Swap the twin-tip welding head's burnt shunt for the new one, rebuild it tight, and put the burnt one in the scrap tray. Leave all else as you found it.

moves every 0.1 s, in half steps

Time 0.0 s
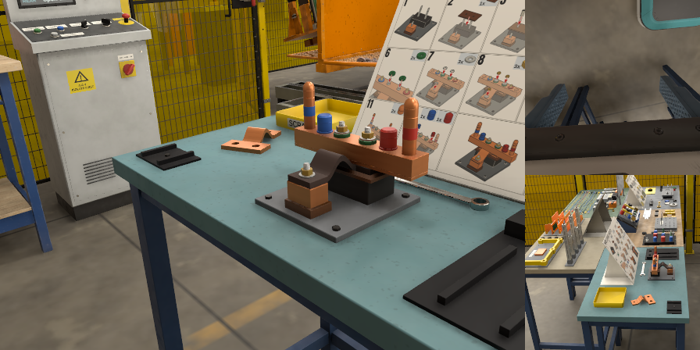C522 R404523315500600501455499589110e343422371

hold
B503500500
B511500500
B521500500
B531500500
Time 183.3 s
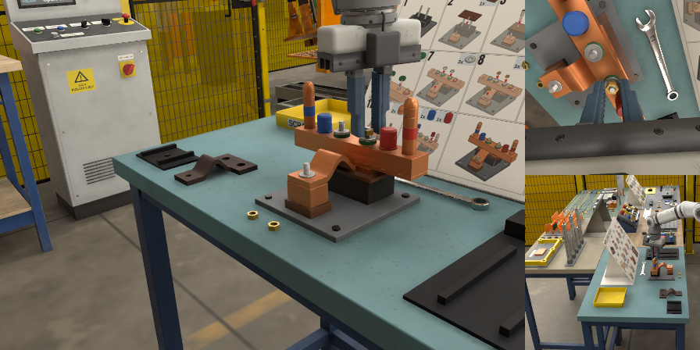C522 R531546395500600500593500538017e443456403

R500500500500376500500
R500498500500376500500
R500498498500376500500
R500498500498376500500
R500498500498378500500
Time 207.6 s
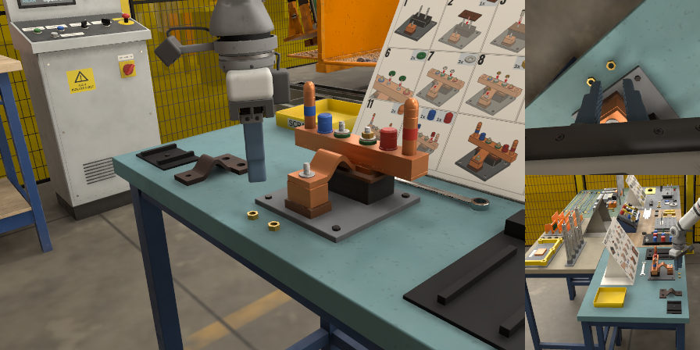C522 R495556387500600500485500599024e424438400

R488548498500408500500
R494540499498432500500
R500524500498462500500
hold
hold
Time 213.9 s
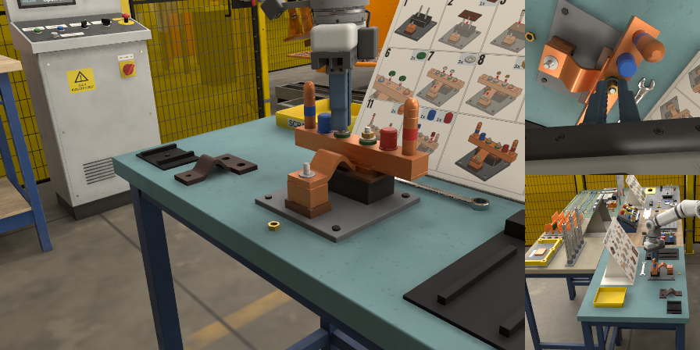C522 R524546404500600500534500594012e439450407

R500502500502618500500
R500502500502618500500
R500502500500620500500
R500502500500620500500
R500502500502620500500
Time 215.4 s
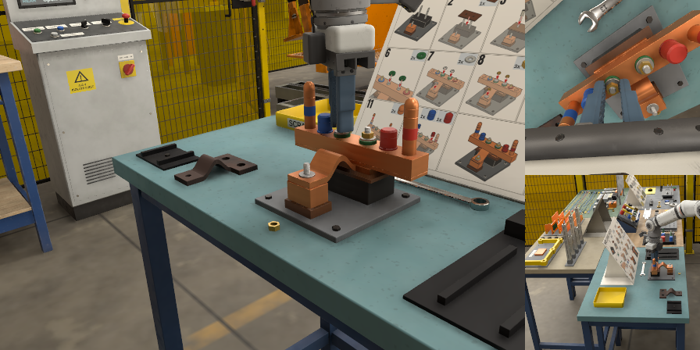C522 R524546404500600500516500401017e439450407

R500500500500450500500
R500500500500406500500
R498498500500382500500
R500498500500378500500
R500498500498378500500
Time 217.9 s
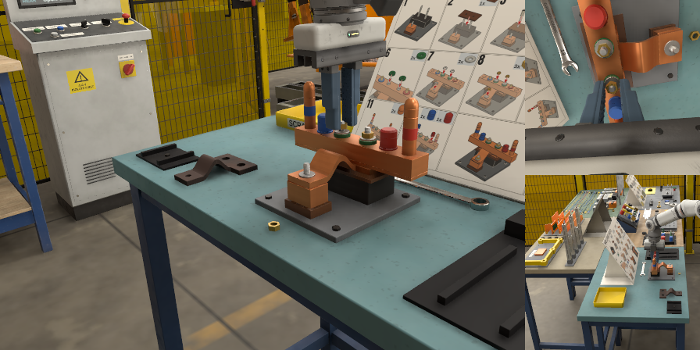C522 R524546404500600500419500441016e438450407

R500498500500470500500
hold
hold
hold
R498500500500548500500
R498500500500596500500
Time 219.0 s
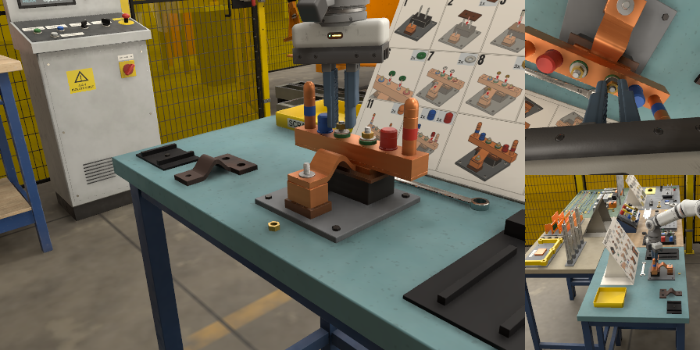C522 R524546404500600500408500539012e438449407

R498500500502624500500
R498500500502624500500
R498500500502624500500
R498500500502624500500
R498500500502624500500
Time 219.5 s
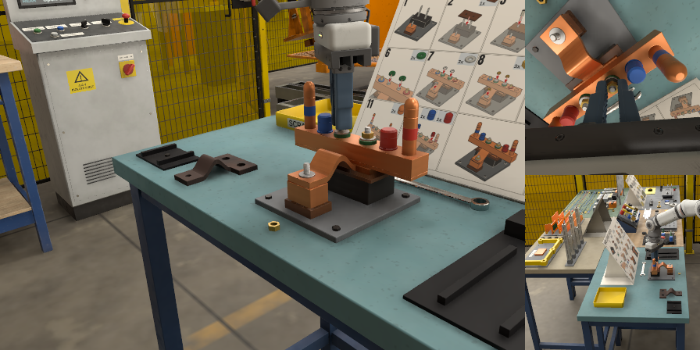C522 R524546404501600500492500600012e438449407

R498500500502622500500
R498500500502622500500
R498500500502624500500
R498500500502624500500
R498500500502624500500
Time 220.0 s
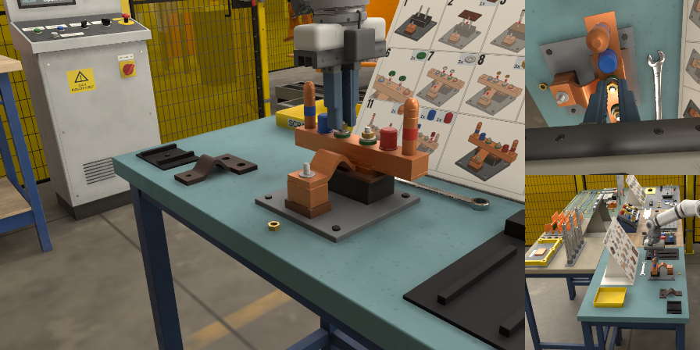C522 R524546404500600500590500543012e438449407

R498500500502624500500
R498500500502622500500
R498500500502622500500
R498500500502624500500
R498500500502624500500
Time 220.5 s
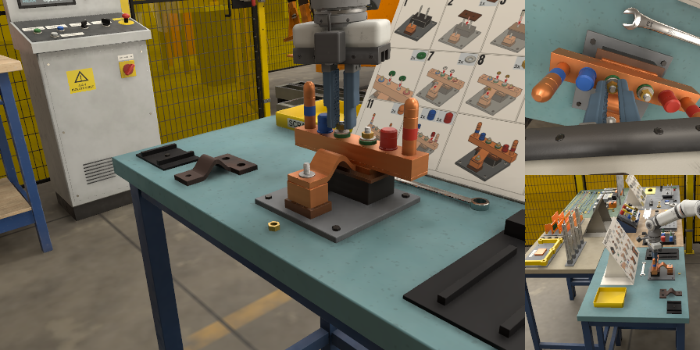C522 R524546404500600500580500440012e439450407

R498500500502624500500
R498500500500616500510
R498500500500574500505
R498500500500530500500
hold
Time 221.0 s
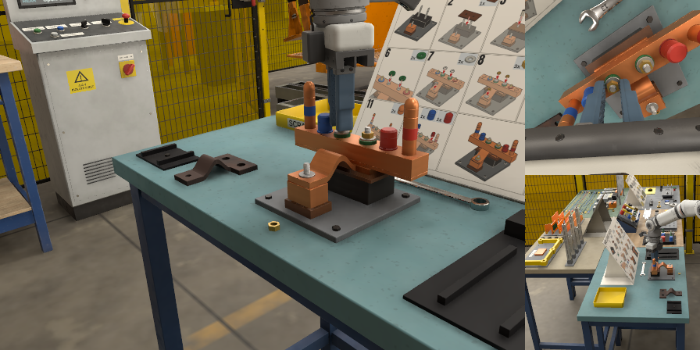C522 R524546404500600500516500401017e439450407

R502498500500492500500
R500498500500450500500
R500500500500406500500
R500500498500382500500
R500500500500378500500
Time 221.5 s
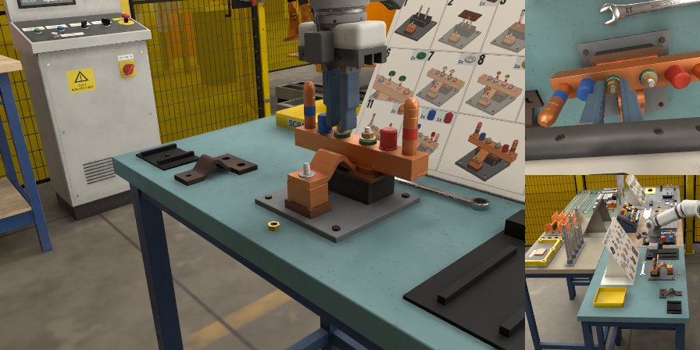C522 R524546404500600500564500424017e439450407

R500500500498378500500
R500498500498376500500
R500498500500376500500
R500500500500376502500
R500500500498376500500
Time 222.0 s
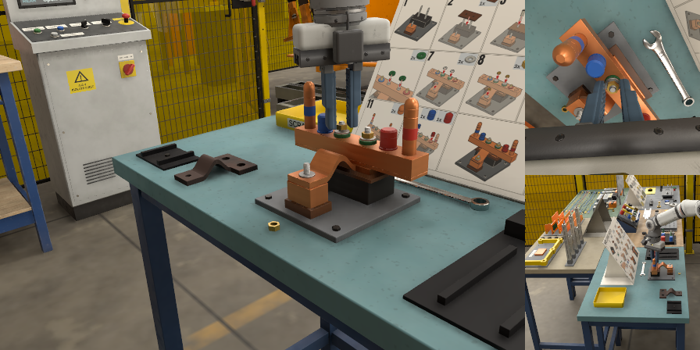C522 R524546404500600500598500522017e439450407

R500500500498376500500
R498498500500378500500
R498500498500378502500
R500500500498376500500
R500500500498376500500
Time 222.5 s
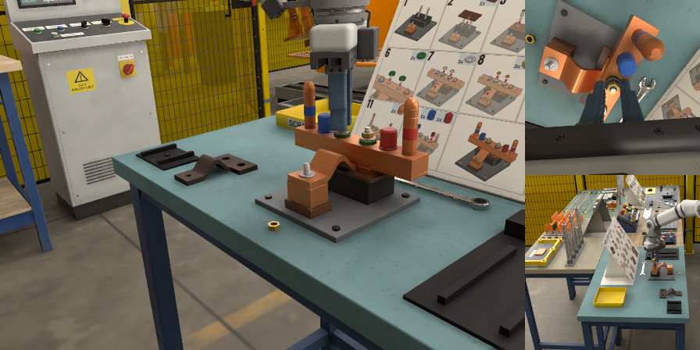C522 R524546404500600500526500597017e439450407

R500498500498376500500
R500500500500378500500
R500500500500378500500
R500500500498376500500
R500498500498376500500
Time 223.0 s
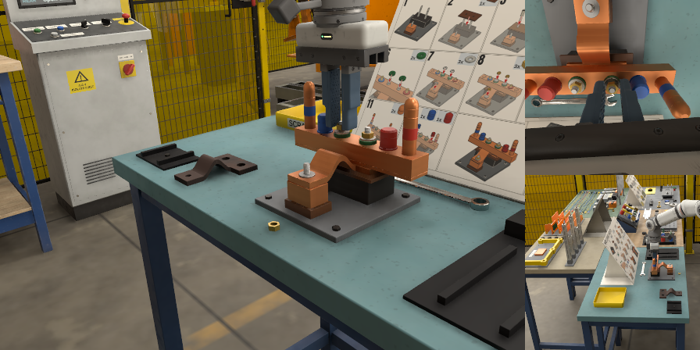C522 R524546404500600500434500575017e438450407

R500500500498376500500
R500500500498378500500
R500500500498376500500
R500498500500376502500
R500500500500384502483
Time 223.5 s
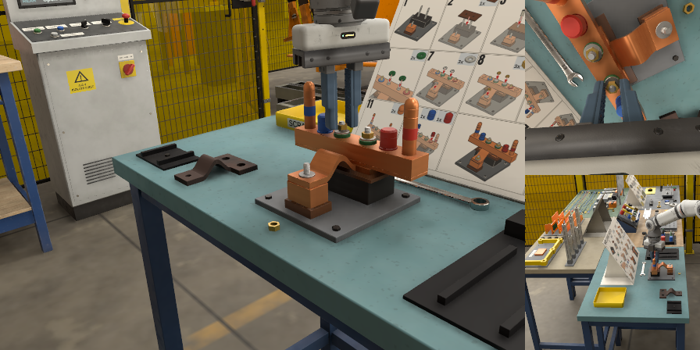C522 R524546404500600500403500476017e439450407

R500500498500426500500
R498500500500470500500
hold
hold
hold
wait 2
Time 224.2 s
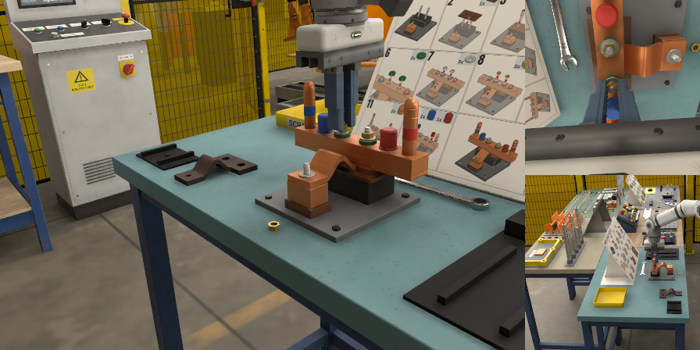C522 R524546404500600500423500437012e439450407

R498498500500548500500
R498498500500596500500
R498498500500622500500
R498498500500624500500
R498498500500624500500
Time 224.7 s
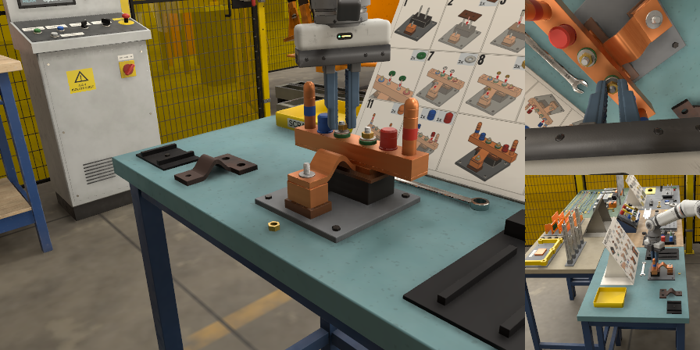C522 R524546404500600500400500507012e439450407

R498498500502624498500
R498498500502622498500
R498498500502622500500
R498498500502624502500
R498498500502624500500
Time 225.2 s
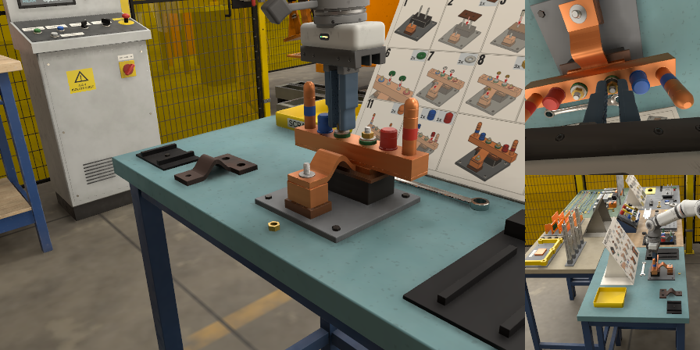C522 R524546404500600500460500592012e439450407

R498498500502624500500
R498498500502624500500
R498498500502624500500
R498498500502622500500
R498498500502622500500
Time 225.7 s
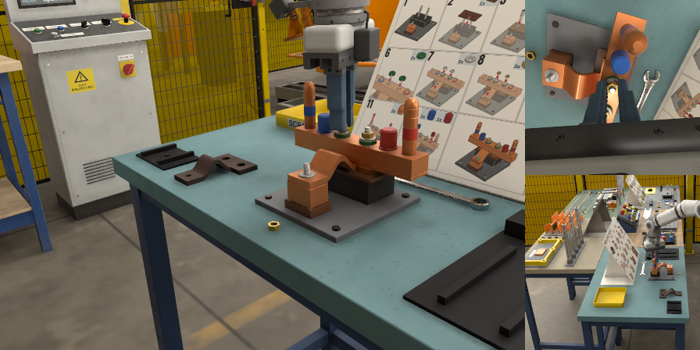C522 R524546404500600500563500578012e439450407

R498498500502624500500
R498498500502624500500
R498498500502624500500
R498498500502624500500
R498498500502624500500
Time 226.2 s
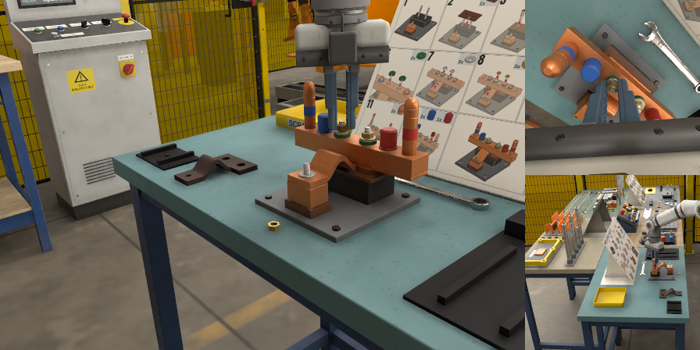C522 R524546404500600500598500480012e439450407

R498498500500622500500
R498498500500622500500
R498498500500624498500
R498498500500616498510
R498498500500576500505
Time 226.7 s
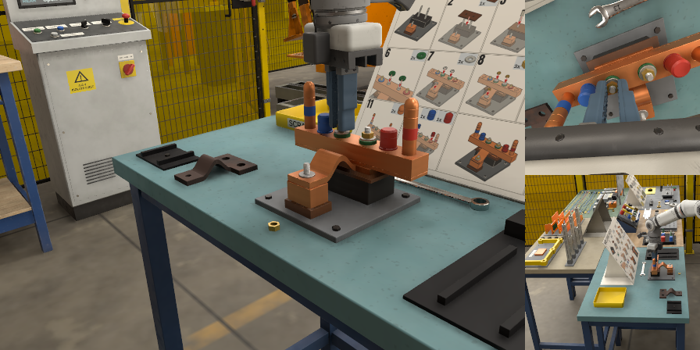C522 R524546404500600500529500404012e439450407

hold
hold
R500500498500492500500
R500500498500452500500
R500500500500406500500
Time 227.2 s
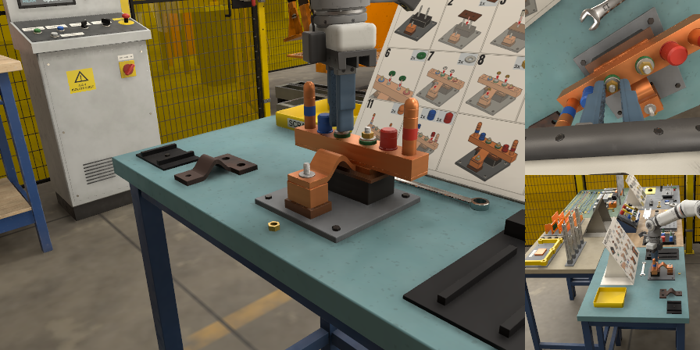C522 R524546404500600500528500404017e439450407

R500500500500382500500
R500500500500378500500
R500500500500376500500
R500498500500376500500
R500498500498376500500
